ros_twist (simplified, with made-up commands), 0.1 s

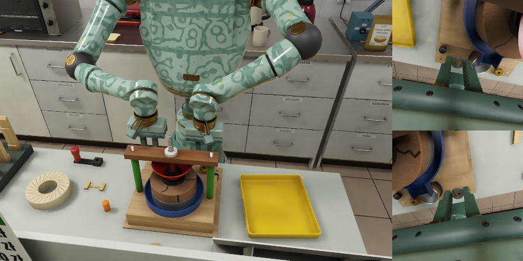R 398 -100 137, 0 0 -100, -1 -100 0, 22. L 401 73 136, 0 0 -100, 0 -100 0, 22. Base. Camera 1104 135 790, -78 -10 -62, -12 99 0

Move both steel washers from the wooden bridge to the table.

right_twist: {linear: {x: -0.061, y: 0.017, z: -0.207}, angular: {x: 0.00, y: 0.00, z: 0.00}}
right_gripper: {position: 0.000}
left_twist: {linear: {x: -0.061, y: -0.029, z: -0.212}, angular: {x: 0.00, y: 0.00, z: 0.00}}
left_gripper: {position: 0.000}
cmd_vel: {linear: {x: 0.000, y: 0.000}, angular: {z: 0.00}}
